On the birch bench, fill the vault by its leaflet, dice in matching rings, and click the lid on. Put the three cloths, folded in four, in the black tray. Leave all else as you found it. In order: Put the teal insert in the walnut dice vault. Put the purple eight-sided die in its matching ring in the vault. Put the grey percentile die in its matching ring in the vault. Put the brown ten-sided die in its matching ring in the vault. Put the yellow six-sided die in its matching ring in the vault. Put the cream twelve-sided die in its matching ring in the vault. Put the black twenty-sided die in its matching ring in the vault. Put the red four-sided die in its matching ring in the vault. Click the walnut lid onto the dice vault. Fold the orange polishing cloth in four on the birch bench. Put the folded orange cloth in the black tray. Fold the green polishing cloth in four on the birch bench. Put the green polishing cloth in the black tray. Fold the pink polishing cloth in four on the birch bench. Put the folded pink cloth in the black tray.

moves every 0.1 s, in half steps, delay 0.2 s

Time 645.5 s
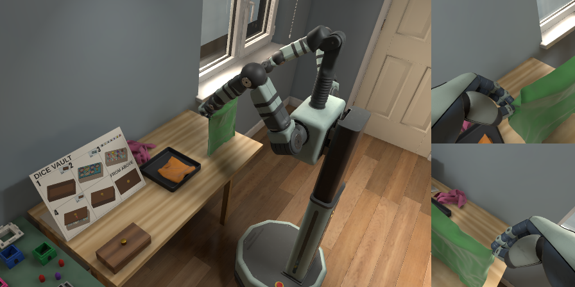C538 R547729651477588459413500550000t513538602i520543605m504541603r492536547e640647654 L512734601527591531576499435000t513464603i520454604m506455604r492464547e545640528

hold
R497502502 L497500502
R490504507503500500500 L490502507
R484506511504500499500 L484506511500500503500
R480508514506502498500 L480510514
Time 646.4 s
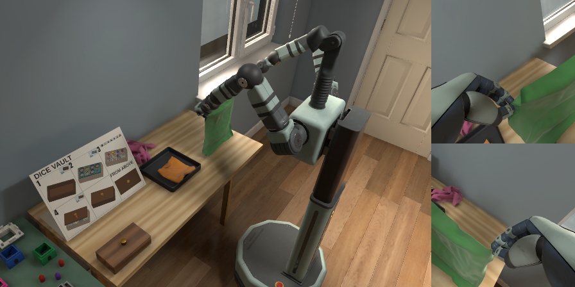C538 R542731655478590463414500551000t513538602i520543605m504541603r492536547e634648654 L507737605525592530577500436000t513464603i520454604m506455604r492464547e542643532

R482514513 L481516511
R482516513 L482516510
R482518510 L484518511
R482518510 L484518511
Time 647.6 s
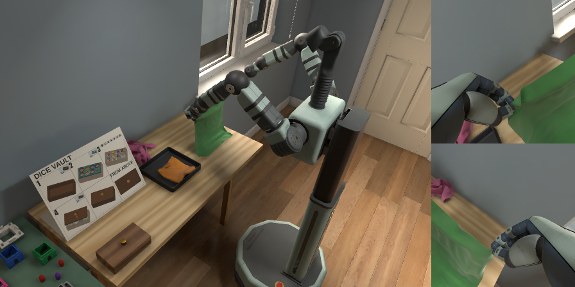C538 R530743663479591465414499550000t513538603i520543605m504541603r492536547e620657657 L494749614524592529577500436000t513464603i520454604m506455604r492464547e533655541

R485520510 L485520510
R484520511 L484520509
R484520511 L482520510
R485520510 L484520511
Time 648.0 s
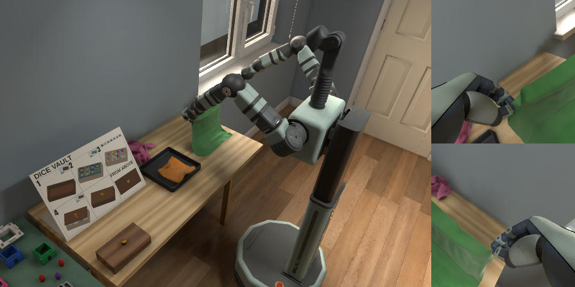C538 R526748666479591465414500551000t513538603i520543605m504541603r492536547e615662658 L491753616524592529577500436000t513464603i520454604m506455604r492464547e530660544

R485520510 L485520510
R485518510 L485518510
R485518510 L485518510
R484520511 L485520510
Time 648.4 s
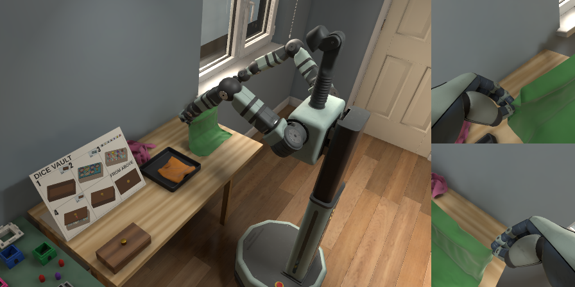C538 R522752669479591465414500551000t513538603i520543605m504541603r492536547e611666659 L487758619524592529577500436000t513464603i520454604m506455604r492464547e527665547

R485522513 L485520510
R486520512 L485520510
R489514508 L490516507
R493508505 L492510503
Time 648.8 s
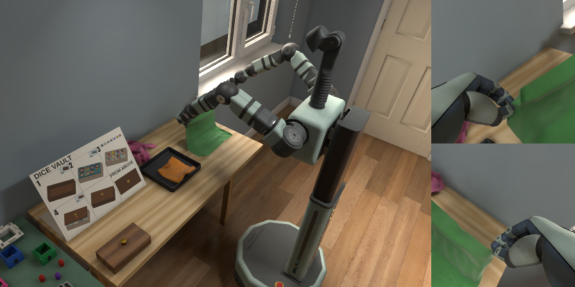C538 R519757671479591465414500550000t513538603i520543605m504541603r492536547e608671660 L483762621524592529577500436000t513464603i520454604m506455604r492464547e525671549

hold
R500500497
hold
L502498499
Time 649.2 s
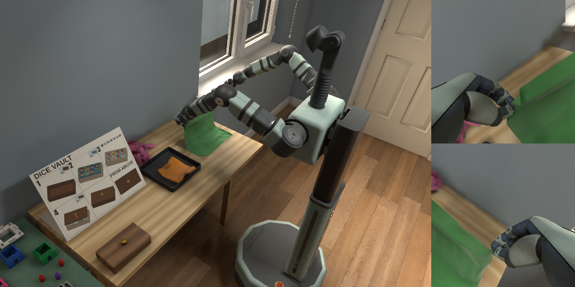C538 R517759673479591465414500550000t513538603i520543605m504541603r492536547e606674660 L482765623524592529577500436000t513464603i520454604m506455604r492464547e524675550

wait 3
R507502495503500500500 L507502495500500503500
R511508492504500502500 L510508493501500504500
R516514489505500504500 L515512490502500506500
R520518486505502504500 L515516487503500505500
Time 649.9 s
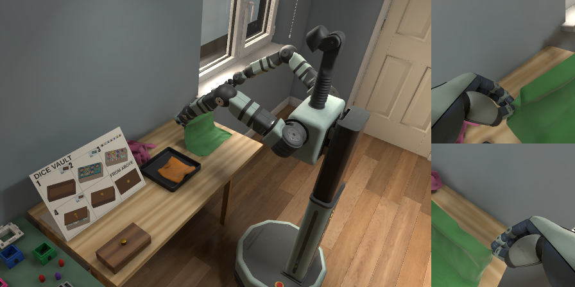C538 R517759672479591465414499550000t513538603i520543605m504541603r492536547e606674660 L482765622524593529577501436000t513464603i520454604m506455604r492464547e525675550

R521520485505502504500 L517516486503500505500
R523522484505500504500 L518518485502500506500
R523522484505500504500 L518516487502500506500
R521520485506500505500 L518516487502500506500
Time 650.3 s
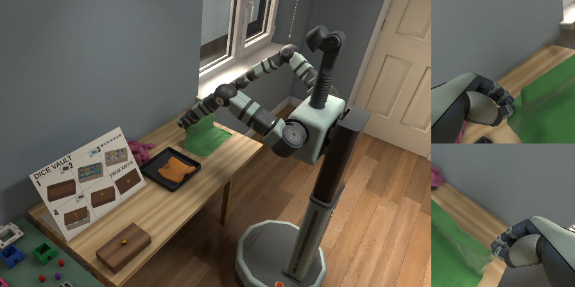C538 R521763670476592469414495551000t513538603i520543605m504541603r492536547e607674660 L485768620520593531577505436000t513464603i520454604m506455604r492464547e524674550

R521520485506500505500 L518518487503502508500
R520522483507500503500 L520518486503502508500
R520522483505500504500 L518518487502500506500
R518520485506500505500 L518516487502500506500
